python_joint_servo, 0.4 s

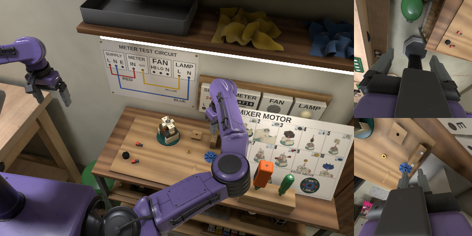R joints 115 61 60 75 -45 -104 4, 555 -459 138, -1 -1 -100, 63 -78 0, 25. L joints 158 20 37 99 -3 -91 66, 466 135 293, 0 0 -100, 0 -100 0, 94. Torso joints 744. Base. Camera -128 -402 947, 66 10 -74, 16 -99 0
right.servo_j([2.005, 1.073, 1.054, 1.314, -0.778, -1.822, 0.073])
right.gripper.move(0.025)
left.servo_j([2.752, 0.355, 0.641, 1.722, -0.055, -1.582, 1.144])
left.gripper.move(0.094)
torso.move(0.744)
base.move(0.000, 0.000, 0.000)

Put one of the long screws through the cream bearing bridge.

right.servo_j([1.891, 1.083, 1.076, 1.312, -0.856, -1.694, 0.015])
left.servo_j([2.747, 0.350, 0.643, 1.716, -0.054, -1.583, 1.144])
base.move(0.000, 0.000, -0.001)
